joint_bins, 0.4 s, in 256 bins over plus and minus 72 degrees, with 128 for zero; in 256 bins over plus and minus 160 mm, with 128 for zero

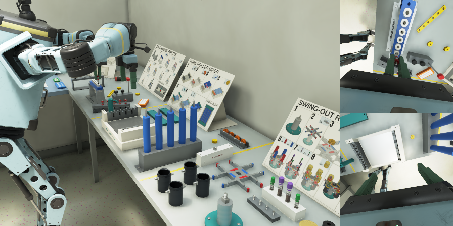R joints 133 72 -101 117 -78 98 -135, 395 -366 1093, 0 0 -100, 0 -100 0, 110. L joints 94 49 -79 118 82 -95 -21, 417 211 962, -1 1 -100, 100 1 -1, 11. Torso joints 467. Base. Camera -63 -1651 1508, 42 82 -38, 89 -45 0

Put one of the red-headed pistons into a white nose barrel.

128 128 128 128 128 128 128 255 123 128 125 127 122 132 127 0 128 128 128 128
